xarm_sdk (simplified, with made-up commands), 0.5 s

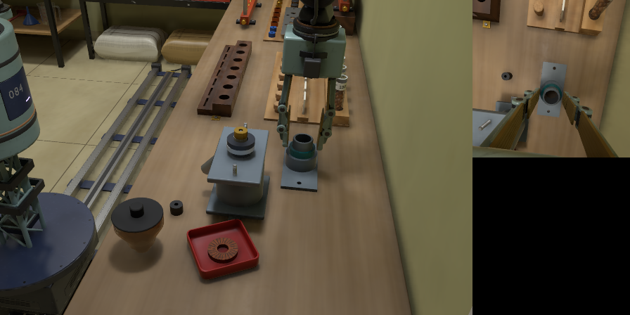R 954 -180 84, 0 0 -100, 100 1 0, 64. Camera 940 -1075 637, -13 81 -57, 99 16 1
arm.set_servo_cartesian([953.5, -179.8, 83.5, -179.8, 0.3, 90.6])
arm.set_gripper_position(310)

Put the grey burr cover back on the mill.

arm.set_servo_cartesian([953.6, -180.0, 84.5, -179.9, 0.3, 91.1])
arm.set_gripper_position(121)
